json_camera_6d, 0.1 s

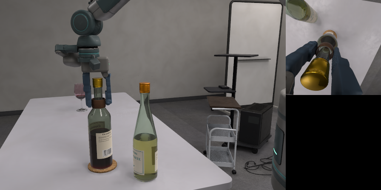R -166 26 803, 1 98 21, -99 4 -13, 44. Camera 417, -1 -98 -21
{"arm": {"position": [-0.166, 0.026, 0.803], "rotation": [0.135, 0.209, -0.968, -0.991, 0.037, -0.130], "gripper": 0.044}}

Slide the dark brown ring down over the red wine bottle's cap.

{"arm": {"position": [-0.166, 0.028, 0.803], "rotation": [0.136, 0.209, -0.969, -0.991, 0.037, -0.131], "gripper": 0.064}}
